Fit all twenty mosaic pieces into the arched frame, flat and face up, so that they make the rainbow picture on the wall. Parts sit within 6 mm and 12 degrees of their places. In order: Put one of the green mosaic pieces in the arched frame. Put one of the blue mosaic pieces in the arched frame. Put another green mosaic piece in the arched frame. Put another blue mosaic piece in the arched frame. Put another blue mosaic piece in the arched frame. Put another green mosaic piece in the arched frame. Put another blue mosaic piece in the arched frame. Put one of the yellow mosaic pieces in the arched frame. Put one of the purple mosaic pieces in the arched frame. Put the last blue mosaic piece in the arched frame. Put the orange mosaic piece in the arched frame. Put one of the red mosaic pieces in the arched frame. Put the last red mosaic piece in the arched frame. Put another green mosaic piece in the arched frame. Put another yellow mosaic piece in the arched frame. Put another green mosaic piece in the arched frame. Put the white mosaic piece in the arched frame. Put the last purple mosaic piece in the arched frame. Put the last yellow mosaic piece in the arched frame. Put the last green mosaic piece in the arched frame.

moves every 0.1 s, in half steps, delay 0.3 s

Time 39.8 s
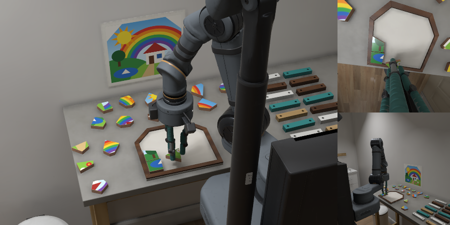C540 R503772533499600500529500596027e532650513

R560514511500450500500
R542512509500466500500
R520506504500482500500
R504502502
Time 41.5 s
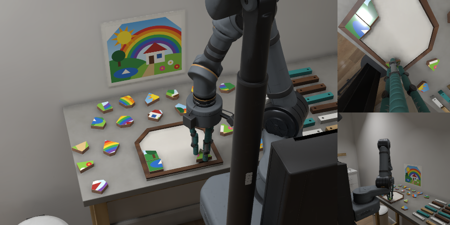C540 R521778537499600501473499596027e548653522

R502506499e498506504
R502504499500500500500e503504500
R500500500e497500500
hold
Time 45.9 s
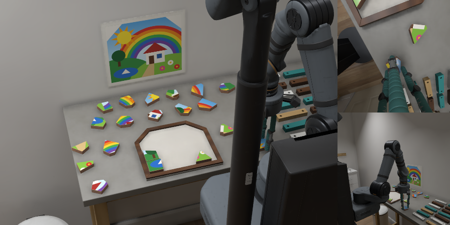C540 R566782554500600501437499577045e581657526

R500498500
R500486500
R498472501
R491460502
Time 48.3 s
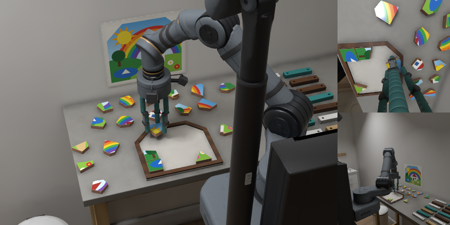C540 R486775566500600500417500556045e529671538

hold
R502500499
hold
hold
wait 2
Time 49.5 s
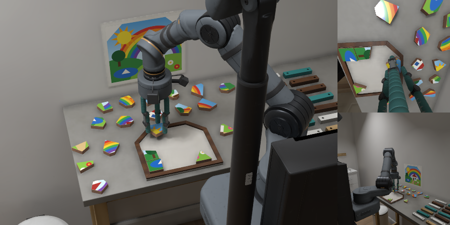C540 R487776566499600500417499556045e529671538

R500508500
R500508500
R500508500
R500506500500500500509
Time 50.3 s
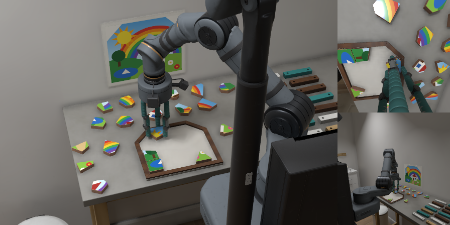C540 R487779566500600500417499556045e528673539

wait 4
R500500500500500500510
R500500500500500500505
hold
hold
R500494500
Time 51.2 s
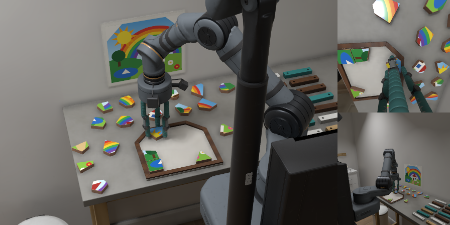C540 R486780566500600500417499556045e528673539

R500482500
R494468502500502500500
R483460504500508500500
R462466512500520500503
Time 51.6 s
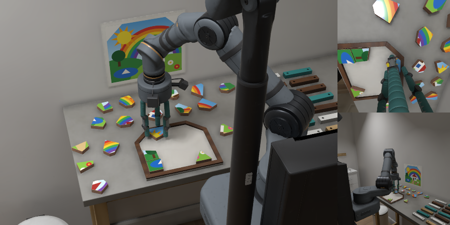C540 R486779566500600500417499556051e528673539

R436478521500534500500
R415492527500546500500
R400498531501554502500
R393502535501558502500
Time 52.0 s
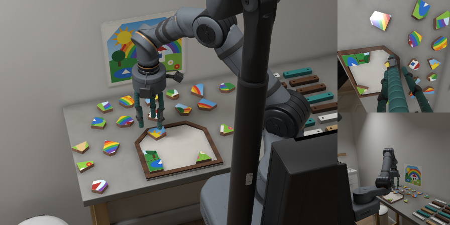C540 R481771568499600500423499564053e527671538

R388508536503560503500
R394516534503556503500
R404524530503550503500
R426526525503538503500
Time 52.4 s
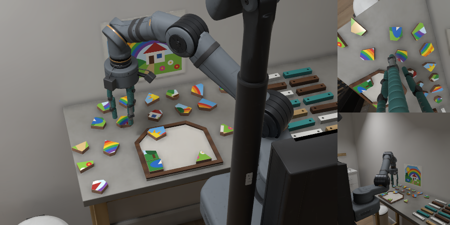C540 R459771575499600500455499590054e510680542

R449524518503526503500
R472516514503514503500
hold
hold
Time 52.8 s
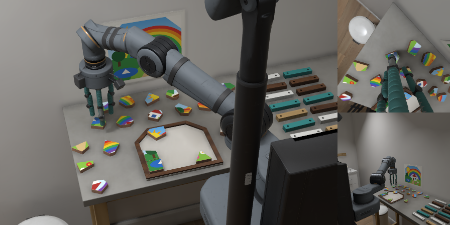C540 R441776580498600501488499599054e491697544

hold
hold
hold
R500510500
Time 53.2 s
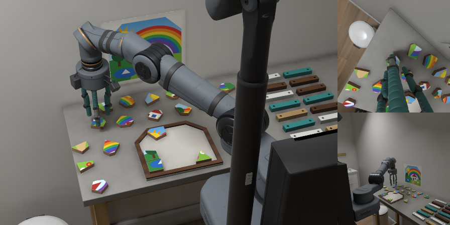C540 R439777581498600502492498600054e488702544

R499518498
R499520498
R498518501
R500514500
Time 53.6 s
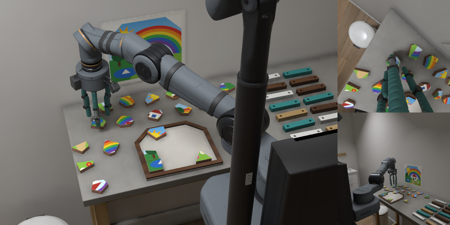C540 R439778581497600502492498600054e488702544

R500508500500500500460
R500502500500500500460
R500500500500500500460
R500500500500500500460
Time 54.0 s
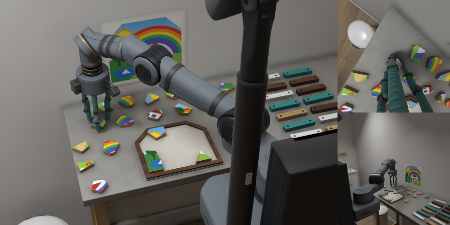C540 R439781581497600502492498600054e488704544

R500500500500500500460
R500500500500500500460
R500500500500500500490
R500500500500500500490
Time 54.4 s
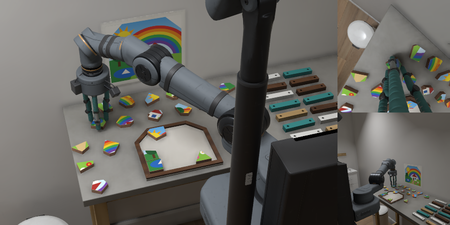C540 R439782581498600502492498600041e488704544

R500498500500500500490
R500486500
R500472500
R506458495
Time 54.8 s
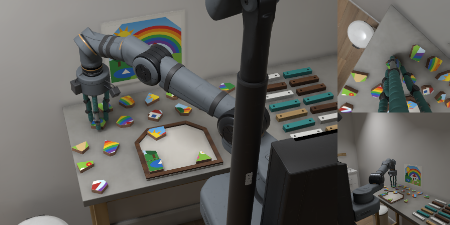C540 R439782581497600502492498600041e488704544

R514454488500498500500
R533466474500492500500e543444494
R554482456499488498500
R575492437499486498500
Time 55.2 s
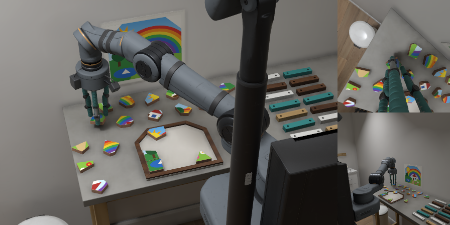C540 R439776581497600502492498600041e488701544

R587496424497482500500
R592500417497480500500
R595500417497480497500
R595500417497480497500
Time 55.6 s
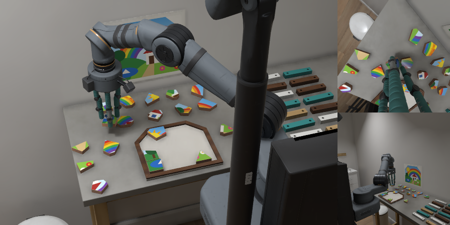C540 R452771570497600503482497598041e501686540

R593500419497480497500
R593502419497478497500
R590506421497478497500
R583512428497482497500
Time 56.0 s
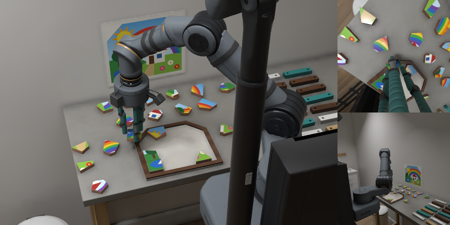C540 R472771553496600503468496595041e521672531

R571516438497486497500
R550516457499488498500
R530512474499492498500
R514506488
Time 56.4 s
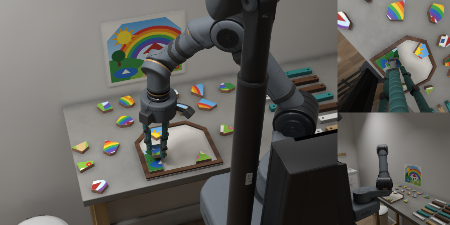C540 R490773537496600502455497589041e536663522

hold
R500500500
hold
hold
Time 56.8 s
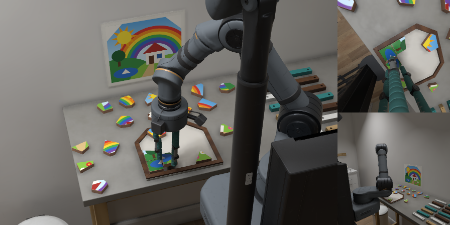C540 R496775532497600501450497587041e540661519

R500502500
R500506503
R501508502
R500508500
R500510500
R500510500
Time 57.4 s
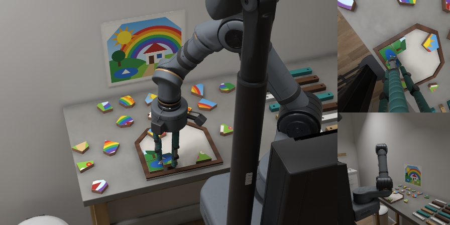C540 R496776532497600501450498587041e540662519

R500508500
R500508500500500500508
hold
R499502498
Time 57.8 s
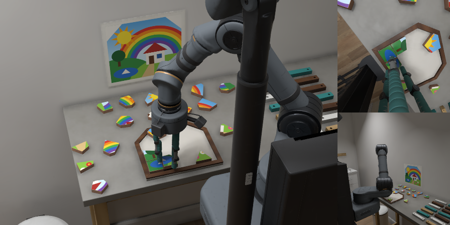C540 R496778532497600501450498587041e539663519

hold
hold
hold
R500500500500498500510
R500500500500500500505
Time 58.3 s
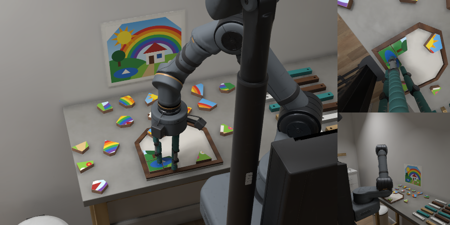C540 R496779532497600501450498587041e538663519

hold
hold
R500494500
R500480500
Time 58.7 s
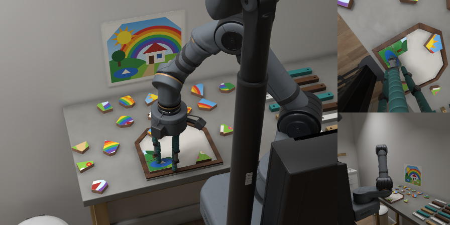C540 R496779532497600501450498587047e538663519

R502468506500502500509
R509458516500508500500
R520464538499518498500
R533478562497530500500
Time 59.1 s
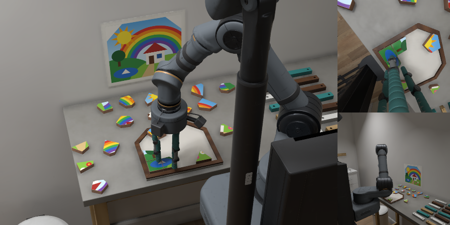C540 R496776532497600501451498587047e539662519

R544492584497542500500
R553498597499550498500
R555500606500554497500
R556500607502554499500
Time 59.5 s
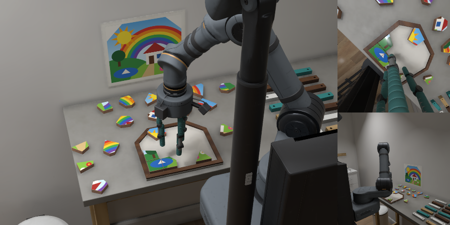C540 R501770542497600500466499594056e545659522

R556500607500554500500e532522549
R558500609500554500500
R558502609502554499500
R555502609502554499500
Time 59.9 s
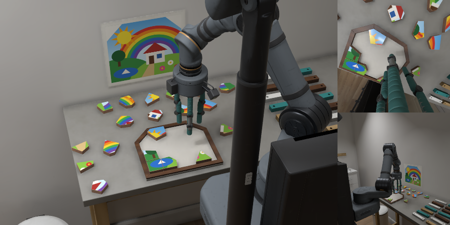C540 R514770565498600500506500600056e551661532

R555502609502554499500
R558500609502554499500
R555504609502554499500
R555508609502554499500
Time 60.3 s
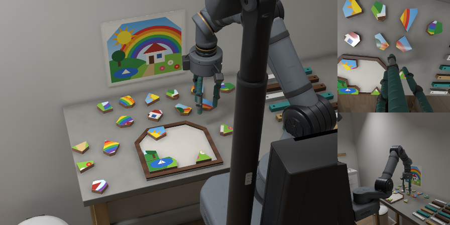C540 R525770586499600500541501591056e557667544

R552518603502552499500
R547528594503546497500
R535532573504536499500
R521526548503522500500
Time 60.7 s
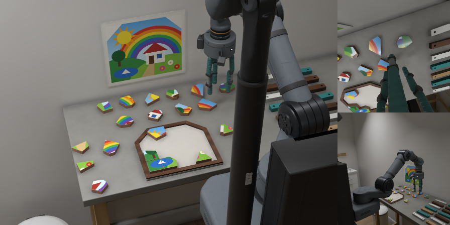C540 R539771612499600499577501563056e560675559

R511516525503512500500
R502508509
hold
hold
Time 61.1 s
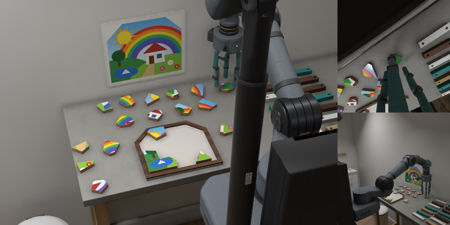C540 R547777625499600499590501543056e561686570

hold
hold
hold
R498500501
hold
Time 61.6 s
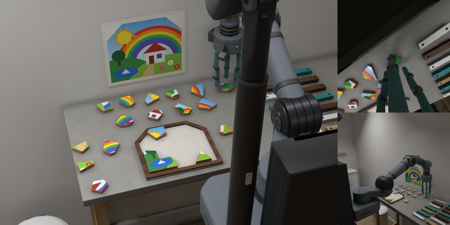C540 R547777626500600501590500543056e561687570

R497500500
hold
hold
R500508500
R503516500
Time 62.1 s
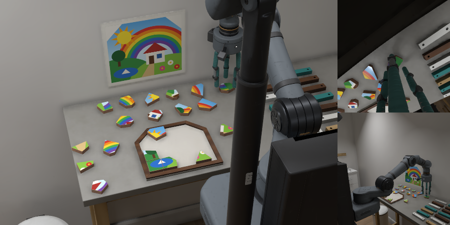C540 R546777626500600501590500543056e561687570

R503518500
R502516499
R499510498
R498506501500500500460
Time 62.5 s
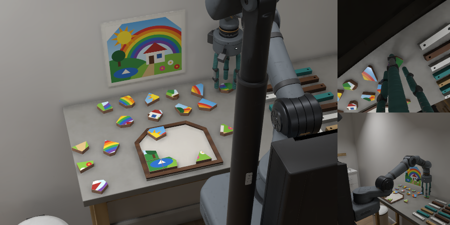C540 R547780626500600501590500543056e561688571

R500502500500500500460
R500500500500500500460
R500500500500500500460
R500500500500500500460
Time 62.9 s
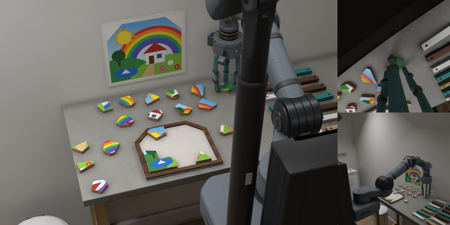C540 R546782626500600500590500543054e561689571

R500500500500500500460
R500500500500500500460
hold
hold
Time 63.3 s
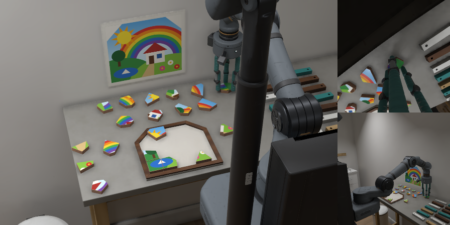C540 R547782626500600500590500543044e561689571

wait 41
R500498500
R500486500
R499472498
R495458494500504500500
